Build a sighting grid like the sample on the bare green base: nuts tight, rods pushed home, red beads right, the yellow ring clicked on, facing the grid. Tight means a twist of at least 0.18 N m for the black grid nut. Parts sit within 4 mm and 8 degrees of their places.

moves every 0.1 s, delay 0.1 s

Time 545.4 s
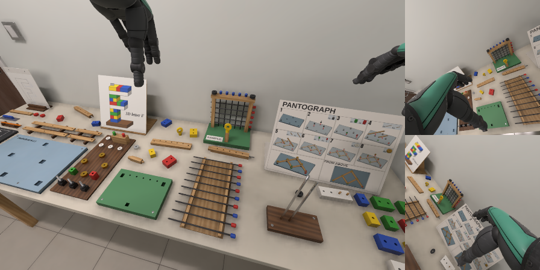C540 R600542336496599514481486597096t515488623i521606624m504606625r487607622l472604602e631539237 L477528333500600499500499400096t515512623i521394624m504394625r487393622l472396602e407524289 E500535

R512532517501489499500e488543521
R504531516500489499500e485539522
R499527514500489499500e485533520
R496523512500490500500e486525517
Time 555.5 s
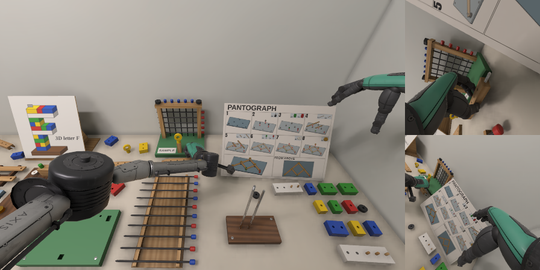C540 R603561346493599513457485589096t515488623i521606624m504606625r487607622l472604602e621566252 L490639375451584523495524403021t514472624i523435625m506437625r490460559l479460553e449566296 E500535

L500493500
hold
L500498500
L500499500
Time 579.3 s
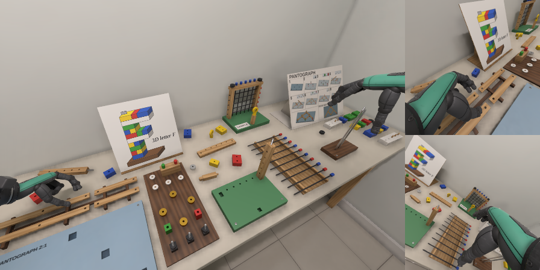C540 R603561346494599513457485589096t515488623i521606624m504606625r487607622l472604602e623566253 L394629327549587500504498400043t515482625i524424626m506425625r490460566l479461560e379556225 E500535

B494523492
B495519493
B496515495
B498511496
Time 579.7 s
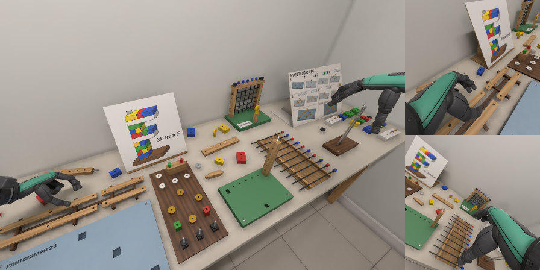C540 R603561346494599513457485589096t515488623i521606624m504606625r487607622l472604602e622566252 L394629327549587500504498400043t515482625i524424626m506425625r490460566l479461560e378556226 E500535

B498508498
hold
hold
hold
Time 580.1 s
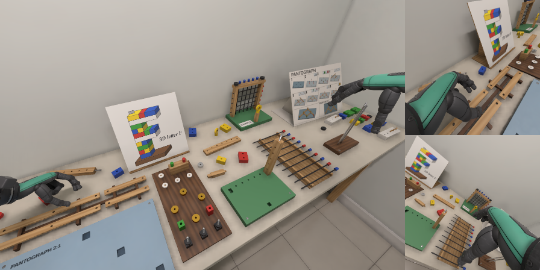C540 R603561346494599513457485589096t515488623i521606624m504606625r487607622l472604602e622566252 L394629327549587500504498400043t515482625i524424626m506425625r490460566l479461560e377556225 E500535

hold
hold
hold
L496500508500500505500
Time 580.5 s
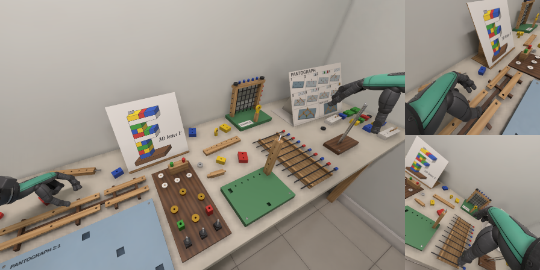C540 R603561346493599513457485589096t515488623i521606624m504606625r487607622l472604602e621566252 L394629327549587500504498400043t515482625i524424626m506425625r490460566l479461560e377556225 E500535

L492500517499499510500
L487499525499498515500e498492523
L484499528499498517500e503508519
L483499531500498518500e506518520
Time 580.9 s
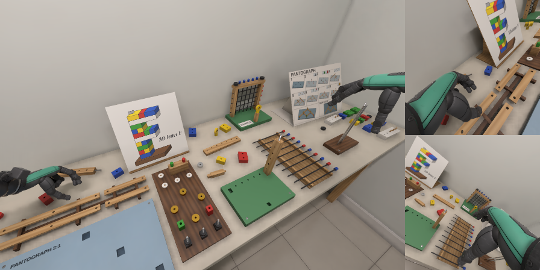C540 R603561346493599513457485589096t515488623i521606624m504606625r487607622l472604602e621566252 L390629334535594499506497400043t515482625i524424626m506425625r490460566l479461560e376553231 E500535

L483499532500498519500
L483500532499498520500
L484500533499498520500
L484500533499498520500
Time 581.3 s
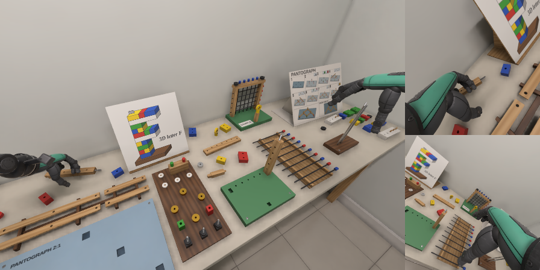C540 R603561346494599513457485589096t515488623i521606624m504606625r487607622l472604602e621566252 L382630347509600498509498400043t515482625i524424626m506425625r490460566l479461560e380561240 E500535

L484501532499498519500
L484504531499498519500
L486509528500499517500
L491515519500500512500
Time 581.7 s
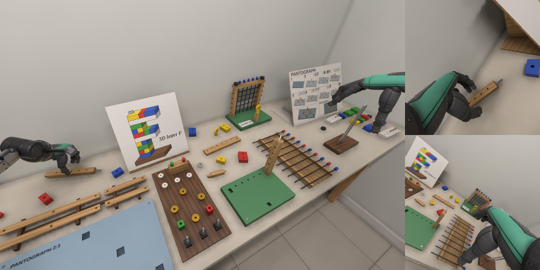C540 R603561346494599513457485589096t515488623i521606624m504606625r487607622l472604602e621566252 L375631360483599497512499401043t515482625i524424626m506425625r490460566l479461560e387569253 E500535

L495518510500500507500
L498515503
L499509501
L499504500
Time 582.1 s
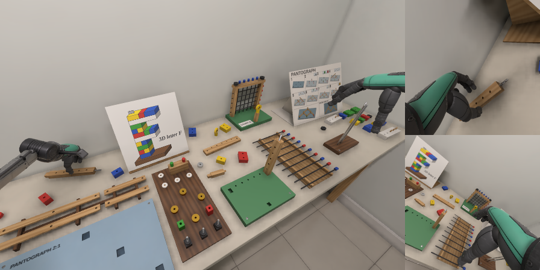C540 R603561346493599513457485589096t515488623i521606624m504606625r487607622l472604602e621566252 L372637364475597496512499401043t515482625i524424626m506425625r490460566l479461560e392573259 E500535

hold
hold
hold
L500500500
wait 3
L501502499500499501500
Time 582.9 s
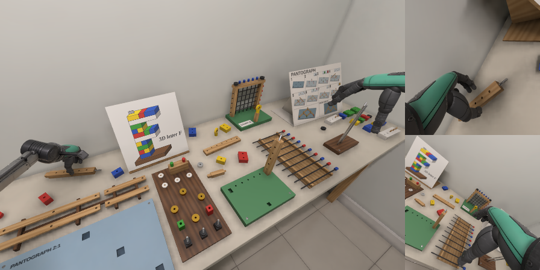C540 R603561346493599513457485589096t515488623i521606624m504606625r487607622l472604602e621566252 L372638364475597497512500401043t515482625i524424626m506425625r490460566l479461560e393573259 E500535

L502505498
L502510498499500501500
L500512499
L500512500
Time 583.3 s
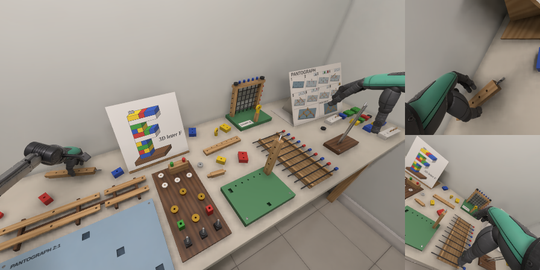C540 R603561346493599513457485589096t515488623i521606624m504606625r487607622l472604602e621566252 L373641364474596496512499401043t515482625i524424626m506425625r490460566l479461560e393574259 E500535

L500510500
L500507500
L500504499
hold
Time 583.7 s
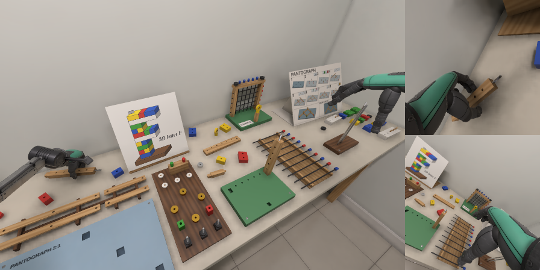C540 R603561346493599513457485589096t515488623i521606624m504606625r487607622l472604602e621566252 L372644364473596496512499401043t515482625i524424626m506425625r490460566l479461560e395576260 E500535

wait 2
Lt500494499i500507499m500505500
hold
Lt500494500
Lt500496500i500505500m500505500
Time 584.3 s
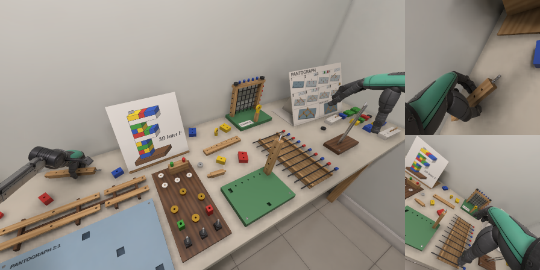C540 R603561346493599513457485589096t515488623i521606624m504606625r487607622l472604602e621566252 L373645364473596496512499401035t515479624i524429625m506428625r490460566l479461560e395576260 E500535

Lm500505500
Lt500496500i500504500
L500500500t499496500i500505500m500505500
Lm500505500
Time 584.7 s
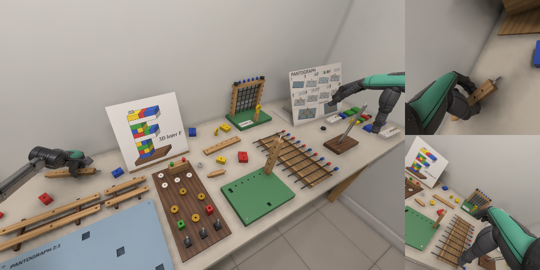C540 R603561346493599513457485589096t515488623i521606624m504606625r487607622l472604602e621566252 L373645364473596496512499401026t516475624i524434625m506434625r490460566l479461560e395576260 E500535

Lt500499500i499500500m499500500
Lt501494498i499501499m500501499r500500499l500500499
Lt501490497i499502499m500502498r500500497l501500497
Lt501491498
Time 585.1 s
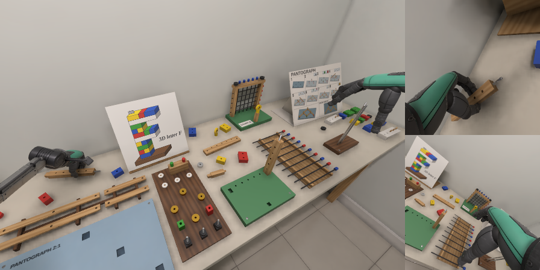C540 R603561346493599513457485589096t515488623i521606624m504606625r487607622l472604602e621566252 L373645364473596496512499401024t515474625i524435625m506435625r490460566l479461560e395576260 E500535

L500498500i500505499m500504499r500500497
L500494500r500500497l501500497
L500490500
L500486500i499504499r500500497
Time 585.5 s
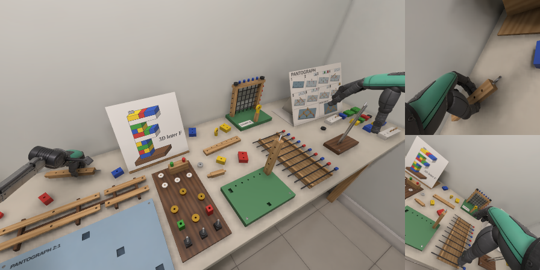C540 R603561346493599513457485589096t515488623i521606624m504606625r487607622l472604602e621566252 L373644364473596496512499401022t515472624i524435625m507435625r490460562l479461556e395575260 E500535

L500485500r500499497l500500498
L500486500
L500489500r500499497l500500498
L500491500
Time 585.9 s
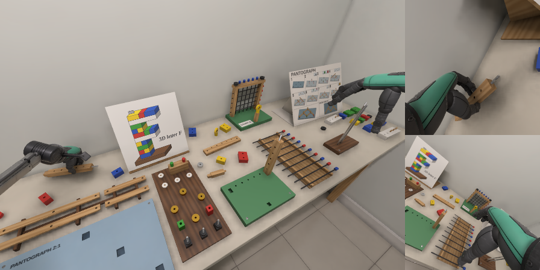C540 R603561346493599513457485589096t515488623i521606624m504606625r487607622l472604602e621566252 L373639364473596496512499401022t515472624i524436625m507435625r490460559l479461554e393574259 E500535

L500494500
Lr500499499l500499499
hold
L500499500
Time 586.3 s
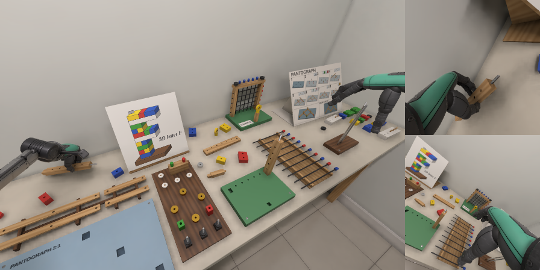C540 R603561346493599513457485589096t515488623i521606624m504606625r487607622l472604602e621566252 L373636364473596496512499401022t515472624i524436625m507435625r490459557l479460552e392573259 E500535

Lr499499499l500499499
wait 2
L505487497500500497500
L510474493501500493500
L515462490501500490500
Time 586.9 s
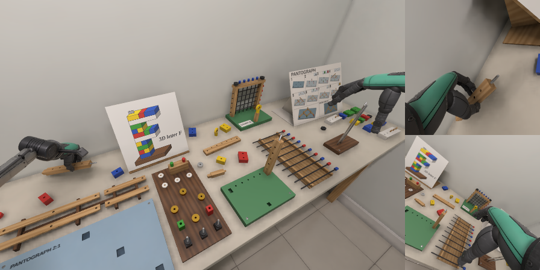C540 R603561346493599513457485589096t515488623i521606624m504606625r487607622l472604602e621566252 L374633363476597496512499401022t515472624i524436625m507435625r490458556l478459551e391572258 E500535

L519457488501501487500
L522454487501501485500
L524455486501501484500e485479485
L526459485500501482500e486479485
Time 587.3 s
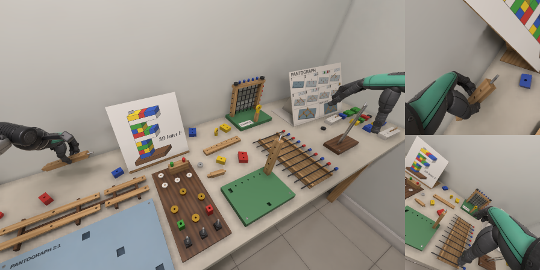C540 R603561346493599513457485589096t515488623i521606624m504606625r487607622l472604602e621566252 L382616359494600498511499401022t515472624i524436625m507435625r490458556l478459551e385566252 E500535

L527463484500501481500
L528471484501501481500
L528477484501501481500
L527486484501501481500
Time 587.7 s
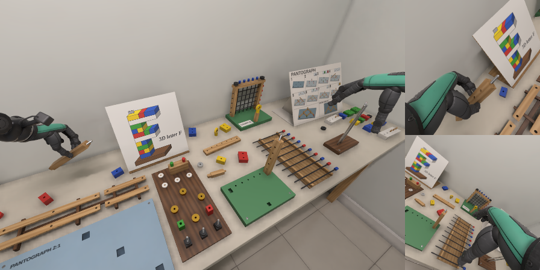C540 R603561346493599513457485589096t515488623i521606624m504606625r487607622l472604602e621566252 L394602352518598500510498400022t515472624i524436625m507435625r490458556l478459551e380558245 E500535

L526491485501501482500
L522496487500501485500
L517499490500501488500
L509500494500500493500
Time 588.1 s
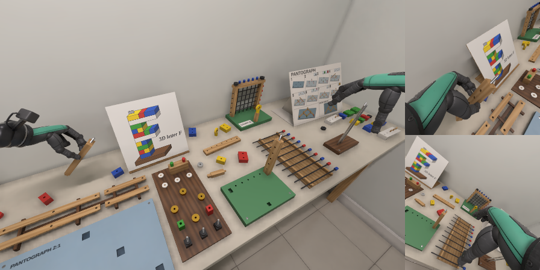C540 R603561346493599513457485589096t515488623i521606624m504606625r487607622l472604602e621566252 L405599347540592500508497400022t515472624i524435625m507435625r490458556l478459551e377554239 E500535

hold
L500499500500500499500
hold
hold
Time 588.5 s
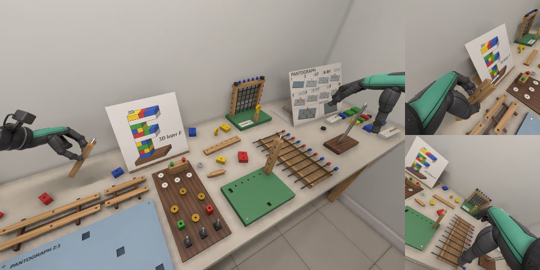C540 R603561346493599513457485589096t515488623i521606624m504606625r487607622l472604602e621566252 L407599346544590500507497400022t515472624i524436625m507435625r490458556l478459551e377553237 E500535

Lm499505498r500499500l500499500
B501496502
B502490505
B503482509
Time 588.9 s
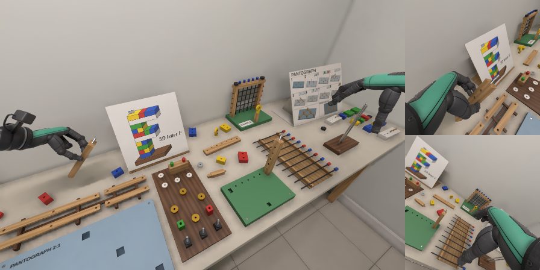C540 R603561346494599513457485589096t515488623i521606624m504606625r487607622l472604602e622566252 L407599346545589500507497400022t515473624i524436625m506435625r490457556l478458551e377553238 E500535

B504474513
B505467517
B506460520
B507454523
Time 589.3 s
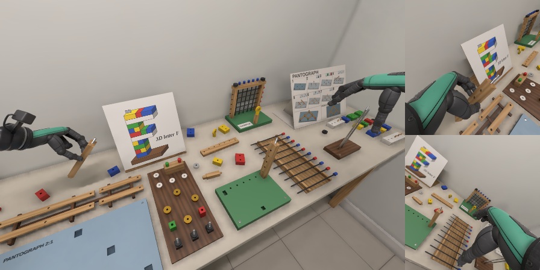C540 R603561346494599513457485589096t515488623i521606624m504606625r487607622l472604602e620566251 L407599346545590500507496400022t515473624i524436625m506435625r490457556l478458551e375553238 E500535

B509449526
B510444529
B511439531
B512435533
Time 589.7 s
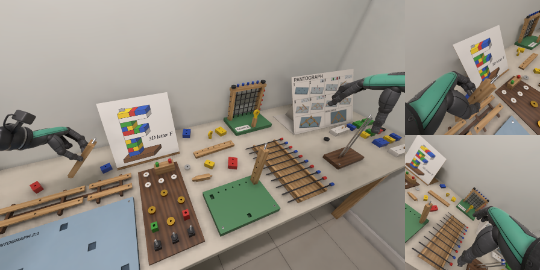C540 R603561346494599513457485589096t515488623i521606624m504606625r487607622l472604602e619566250 L407599346545590500507497400022t515473624i524436625m506435625r490457556l478458551e374553238 E500535

B513432535
B513430536
B513429536
B513429536
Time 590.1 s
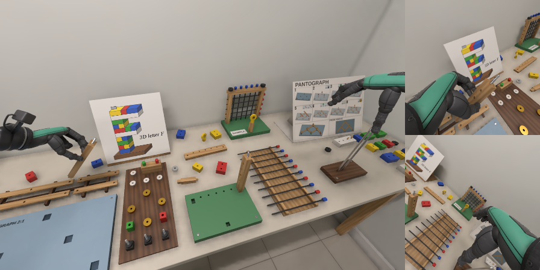C540 R603561346493599513457485589096t515488623i521606624m504606625r487607622l472604602e618566250 L407599346544590500507497400022t515473624i524436625m506435625r490457556l478458551e373553239 E500535

B513429536
B513430536
B512432535
B511434534
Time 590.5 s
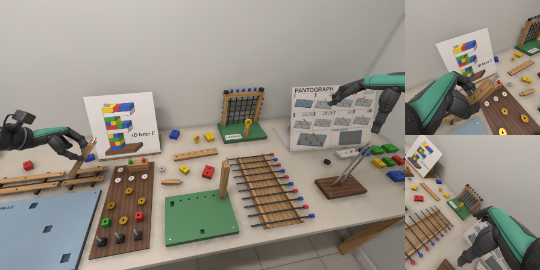C540 R603561346493599513457485589096t515488623i521606624m504606625r487607622l472604602e618566250 L407599346544590500507497400022t515473624i524436625m506435625r490457556l478458551e373553239 E500535

B511438532
B510442530
Lt499492498m500504498 B509447527
B508453524
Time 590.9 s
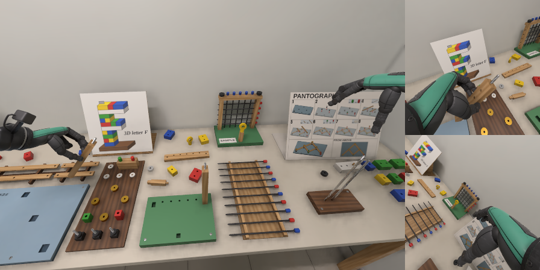C540 R603561346493599513457485589096t515488623i521606624m504606625r487607622l472604602e618566250 L407599346544590500507497400022t515473624i524436625m506435625r490457556l478458551e374553238 E500535

B507459521
B506466517
B504473514
B503480510
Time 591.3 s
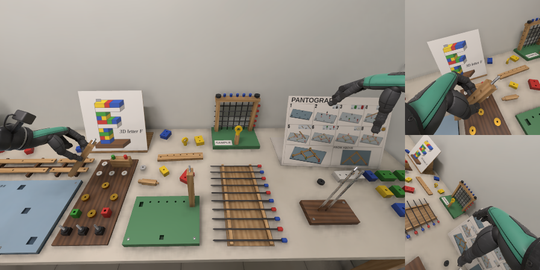C540 R603561346493599513457485589096t515488623i521606624m504606625r487607622l472604602e619566251 L407599346544590500507497400022t514472624i524436625m506435625r490457556l478458551e375553238 E500535

B502488506
hold
Lt501493498
hold
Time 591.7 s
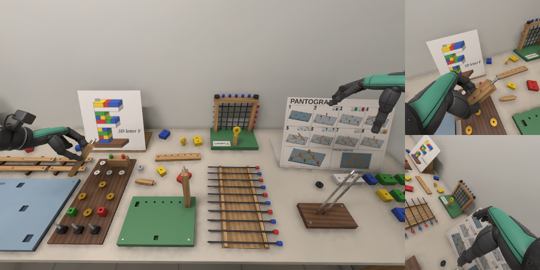C540 R603561346493599513457485589096t515488623i521606624m504606625r487607622l472604602e621566252 L407599346544590500507497400022t514472624i524436625m506435625r490457556l478458551e376553237 E500535

hold
hold
L503498499
L508497496500500496500
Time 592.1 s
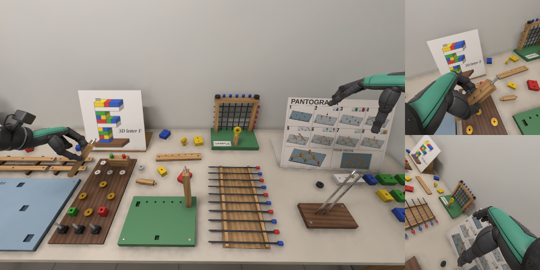C540 R603561346493599513457485589096t515488623i521606624m504606625r487607622l472604602e621566252 L407599346544590500507497400022t514473624i524436625m506435625r490457556l478458551e377553237 E500535

L514494492501501491500
L521493488501501486500
L527492485501501484500
L530494484501501483500
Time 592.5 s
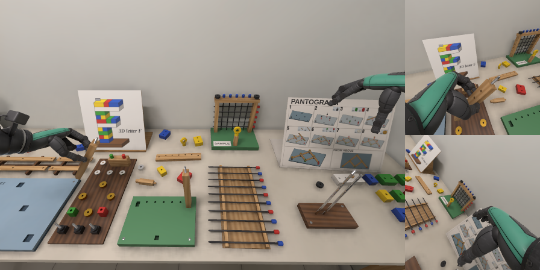C540 R603561346493599513457485589096t515488623i521606624m504606625r487607622l472604602e621566252 L414597342556583501506496400022t514473624i524436625m506435625r490457556l478458551e376551235 E500535

L531496484501502482500
L530500484501502481500
L530503484501501481500
L531509484501501482500
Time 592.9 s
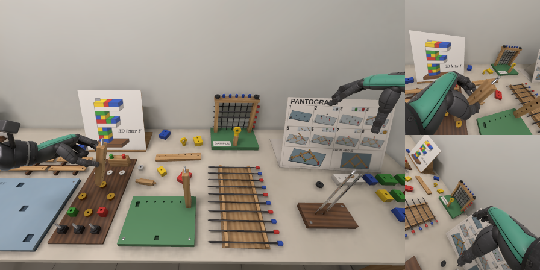C540 R603561346493599513457485589096t515488623i521606624m504606625r487607622l472604602e621566252 L427595336575566501504497400022t514473624i524436625m506435625r490457556l478458551e378560228 E500535

L531514484501501482500
L530518484501502482500
L528521486501502484500t502492499m500504499
L519521491501501489500
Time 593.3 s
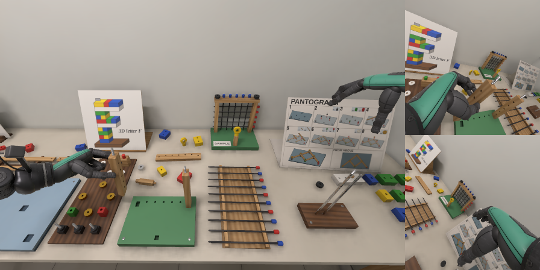C540 R603561346493599513457485589096t515488623i521606624m504606625r487607622l472604602e621566252 L440600329589545500501498400022t514473624i524436625m506435625r490457556l478458551e385574222 E500535

L510519495500500494500
L503513498
L501508499
hold
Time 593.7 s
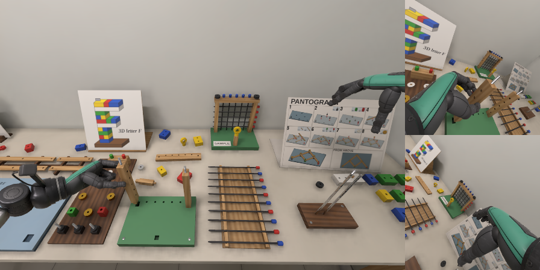C540 R603561346493599513457485589096t515488623i521606624m504606625r487607622l472604602e621566252 L444606327593537500501498400022t515473624i524436625m506436625r490457556l478458551e392582220 E500535

L500502500
hold
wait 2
L500500499
L500501499501501499500
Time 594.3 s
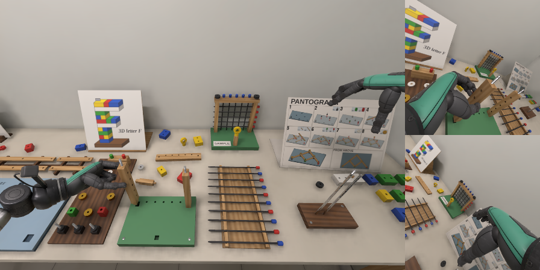C540 R603561346493599513457485589096t515488623i521606624m504606625r487607622l472604602e621566252 L444607327593538500501498400022t515473624i524436625m506436625r490457556l478458551e392583220 E500535

L499502499501501498500
L499502500
L498503500500500498500
L498503500500501498500
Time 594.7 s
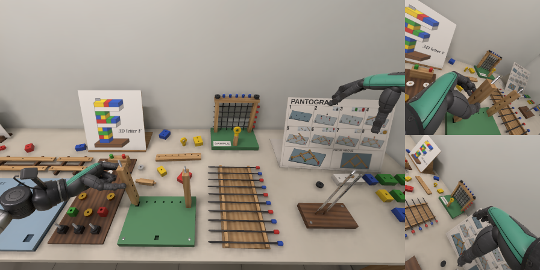C540 R603561346493599513457485589096t515488623i521606624m504606625r487607622l472604602e621566252 L444608327593536500500499400022t515473624i524436625m506436625r490457556l478458551e393584220 E500535

L499503499501501498500
hold
L499501500500500499500t500492498m500503499
L499500500
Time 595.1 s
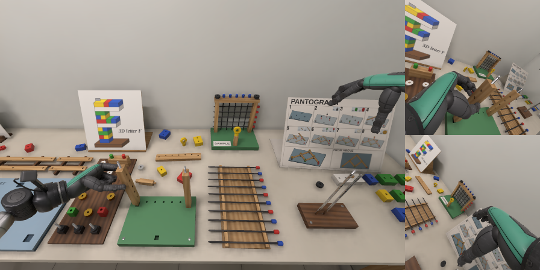C540 R603561346493599513457485589096t515488623i521606624m504606625r487607622l472604602e621566252 L444609327594534499499500400022t515473624i524436625m506436625r490457556l478458551e395586220 E500535

hold
hold
L500500500
hold
L500501500
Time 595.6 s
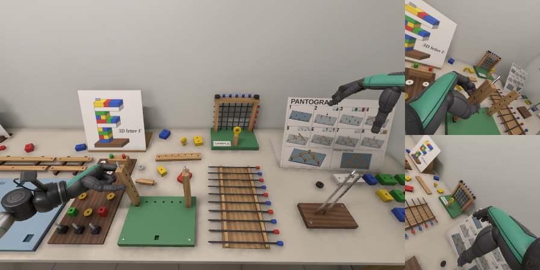C540 R603561346493599513457485589096t515488623i521606624m504606625r487607622l472604602e621566252 L444609327594533499499500400022t515473624i524436625m506435625r490457556l478458551e395586220 E500535

L499501499
L499502499e498498500
L500502500
L500503500
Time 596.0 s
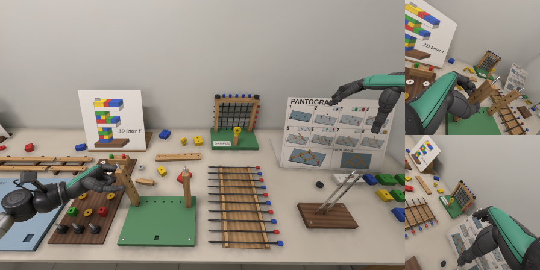C540 R603561346493599513457485589096t515488623i521606624m504606625r487607622l472604602e621566252 L443610327594533499499500400022t515473624i524436625m506435625r490457556l478458551e395586220 E500535

L500502500
L500502500
hold
L500501500
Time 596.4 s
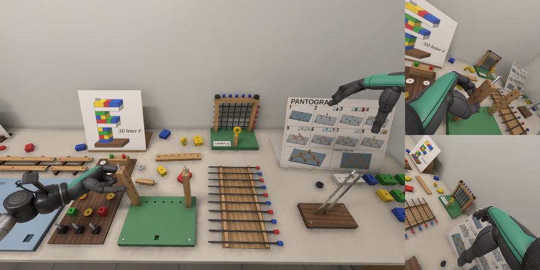C540 R603561346493599513457485589096t515488623i521606624m504606625r487607622l472604602e621566252 L443611327594533499499500400022t515473624i524436625m506435625r490457556l478458551e395586220 E500535

hold
hold
hold
L500502500
L500506500
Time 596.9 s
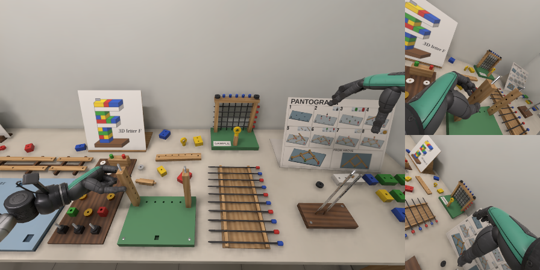C540 R603561346493599513457485589096t515488623i521606624m504606625r487607622l472604602e621566252 L443611327594533499499500400022t515473624i524436625m506435625r490457556l478458551e395586220 E500535

L500507500
L500505500
L500503500
hold
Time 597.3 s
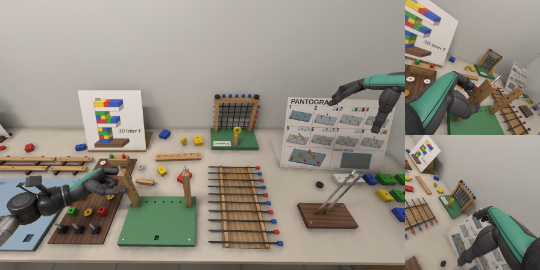C540 R603561346493599513457485589096t515488623i521606624m504606625r487607622l472604602e621566252 L443614327594533499499500400022t515473624i524436625m506435625r490457556l478458551e396587220 E500535

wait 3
L499501500t500496499i500502499m500502499
L498500500t499500500i500501500m500501500
Lt500501500i500499500m500499500
L497499500t500502500i500498500m500498500
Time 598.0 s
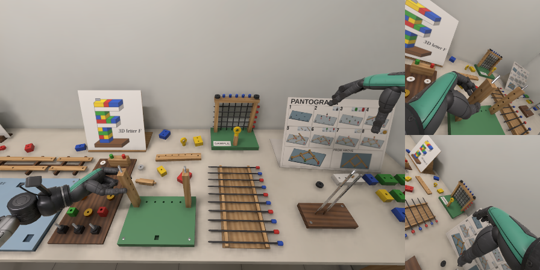C540 R603561346493599513457485589096t515488623i521606624m504606625r487607622l472604602e621566252 L443614327594533499499500400023t516473624i524435625m506435625r490457556l478458551e396587221 E500535

L489496500t500502500i500497500m500497500
L479491502500500502500t500503500i500497500m500497500
L475486510500500507500t500508500i500491500m500492500r500500503l501502502
L477483519500499513500t500508500i500491500m500491500r500501504l500501503
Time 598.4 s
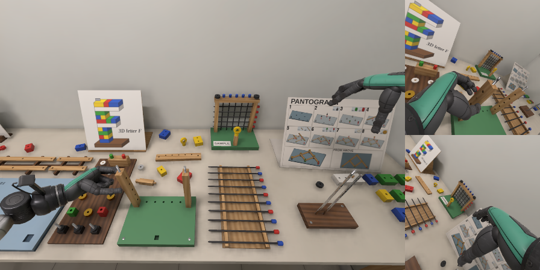C540 R603561346493599513457485589096t515488623i521606624m504606625r487607622l472604602e621566252 L439613327594534499499499400028t515476624i524432625m506432625r490457556l478458551e395586221 E500535

L483483525500499517500r500502507l501502505
L489484528500499519500m500496500l500501503
L498486530500500520500r500500504l501502504
L505488532500499520500i500499500r500500502
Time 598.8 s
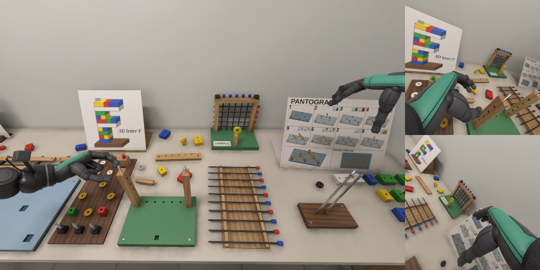C540 R603561346493599513457485589096t515488623i521606624m504606625r487607622l472604602e621566252 L431607336585553499500499400045t515483624i524424625m506423625r490459562l478460556e387577229 E500535

L514491534500499520500r500500502l501501503
L520493536500499520500
L527496538500499520500r500500502
L533499539500498520500
